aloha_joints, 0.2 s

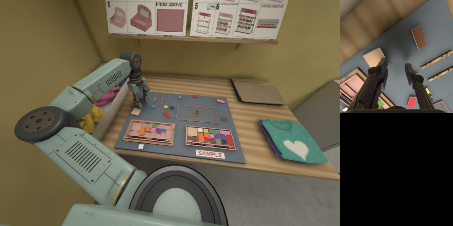R joints -75 98 86 95 81 94 103, 700 238 872, -1 -1 -100, 83 -56 0, 38. Torso joints 618. Base. Camera 233 10 1344, 64 8 -76, 13 -99 0
[-1.305, 1.711, 1.496, 1.651, 1.408, 1.634, 1.803, 0.31, 0.618, 0.000, 0.000, 0.000]

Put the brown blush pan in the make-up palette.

[-1.201, 1.719, 1.528, 1.482, 1.423, 1.622, 1.636, 0.31, 0.618, 0.000, 0.000, 0.000]
